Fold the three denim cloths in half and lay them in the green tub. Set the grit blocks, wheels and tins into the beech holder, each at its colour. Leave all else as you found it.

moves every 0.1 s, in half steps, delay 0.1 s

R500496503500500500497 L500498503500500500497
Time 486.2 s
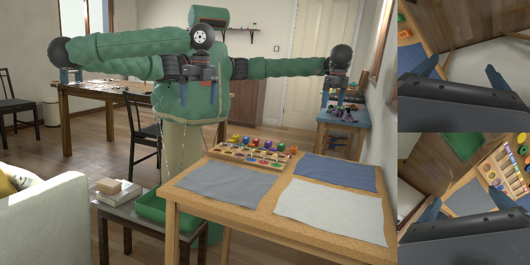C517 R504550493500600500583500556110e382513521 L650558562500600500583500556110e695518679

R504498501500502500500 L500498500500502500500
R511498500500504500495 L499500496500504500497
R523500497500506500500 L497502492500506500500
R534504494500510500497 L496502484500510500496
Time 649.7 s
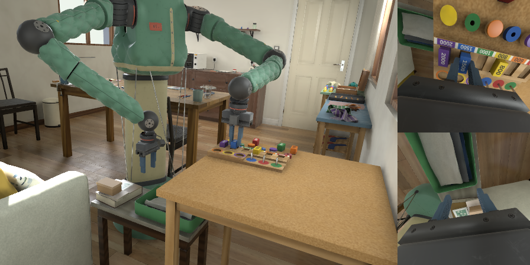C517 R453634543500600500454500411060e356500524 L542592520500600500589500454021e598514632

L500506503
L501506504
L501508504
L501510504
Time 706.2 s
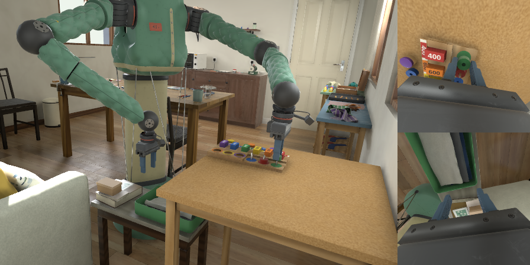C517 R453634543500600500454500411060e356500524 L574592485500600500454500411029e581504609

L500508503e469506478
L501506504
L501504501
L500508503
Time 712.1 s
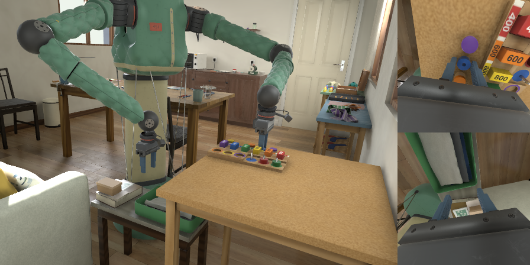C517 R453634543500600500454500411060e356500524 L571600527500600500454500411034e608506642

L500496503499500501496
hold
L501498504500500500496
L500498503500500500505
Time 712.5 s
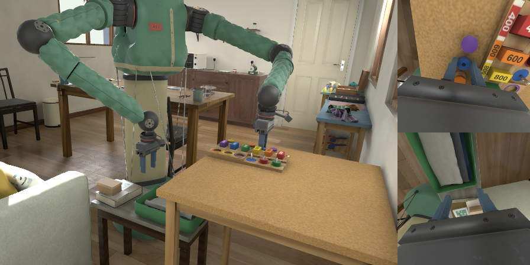C517 R453634543500600500454500411060e356500524 L571599527499600500454500411030e609507643

hold
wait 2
L500494503
L500490503
L500484503
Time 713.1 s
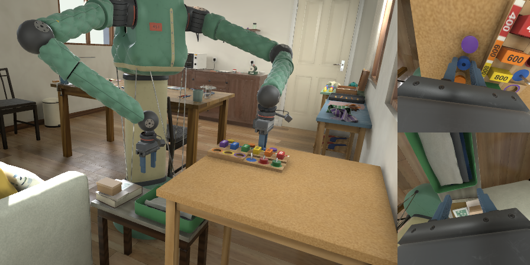C517 R453634543500600500454500411060e356500524 L571599527499600500454500411029e609507643

L500478503
L499470501
L500464500
L499458499
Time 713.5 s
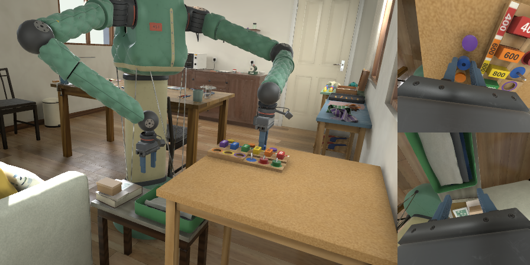C517 R454634543500600500454500411060e356500524 L571596527499600500454500411029e609505643

L496458493
L490460482
L483468472
L479480462
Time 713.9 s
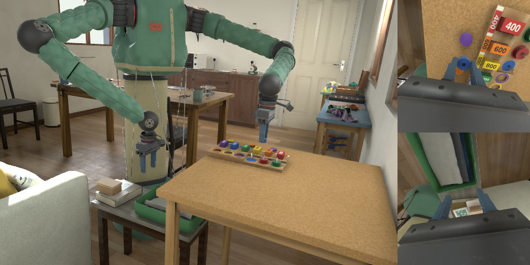C517 R453634543500600500454500411060e356500524 L570588525499600500454500411029e610502642

L476490456e464500445
L474494455499500499500
L476494453
L476498456
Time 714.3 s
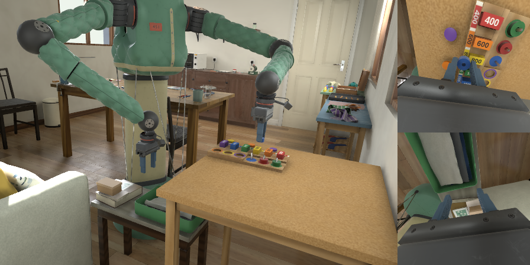C517 R453634543500600500454500411060e356500524 L565586516500600500454500411029e605501634

L476498456
L477498458
L477496458
L480496461
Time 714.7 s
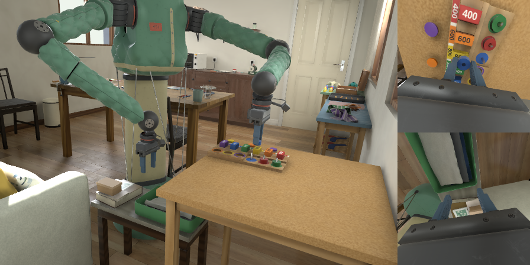C517 R453634543500600500454500411060e356500524 L560586506500600500454500411029e598502625

L480496463
L481498468
L487502473
L490506482
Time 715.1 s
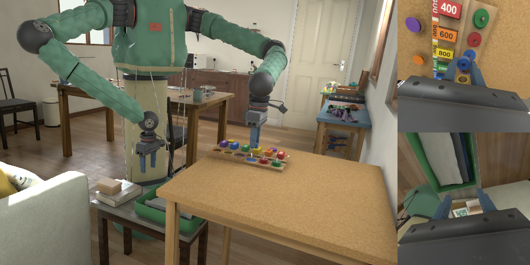C517 R453634543500600500454500411060e356500524 L556586498500600500454500411029e591503618

L493510490
L497510497e474508478
L500506503
hold
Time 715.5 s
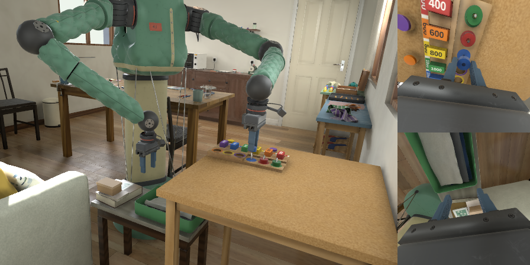C517 R453634543500600500454500411060e356500524 L554588495500600500454500411029e588503615

L501500504
hold
hold
hold
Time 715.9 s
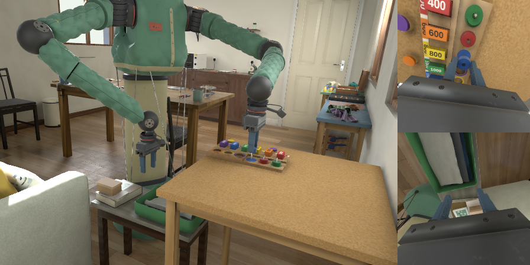C517 R453634543500600500454500411060e356500524 L554589495500600500454500411029e588503615

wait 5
L501498501
L501502501
L500504503
L500506503
L500506503
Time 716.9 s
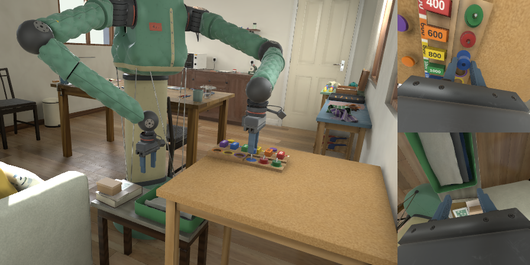C517 R453634543500600500454500411060e356500524 L554590495500600500454500411029e587504615

L500508503
L500508503
L500508503
L500506503
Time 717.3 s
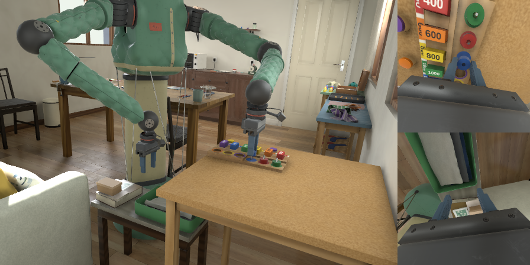C517 R453634543500600500454500411060e356500524 L554592495500600500454500411029e587505614

L500506503
L500506503
L500506503
L500506503
